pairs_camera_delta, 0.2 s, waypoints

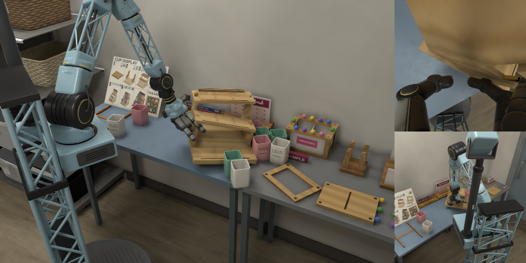R -58 -3 1754, 38 79 48, 54 23 -81, 28, tips 0 -26 158, 30 132 150, 0 25 160, -30 124 157. Base. Camera 1020, -3 -85 -52

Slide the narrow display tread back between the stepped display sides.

position x=-1 y=+4 z=+2 rotation rx=-0.2 ry=+0.3 rz=-1.6 grip=+1 thumb thumb_x=+0 thumb_y=+0 thumb_z=+0 index index_x=+0 index_y=+5 index_z=-8 middle middle_x=+0 middle_y=+0 middle_z=+0 ring ring_x=+0 ring_y=+0 ring_z=+0 | base forward=+0 left=+0 turn_left=+0.0
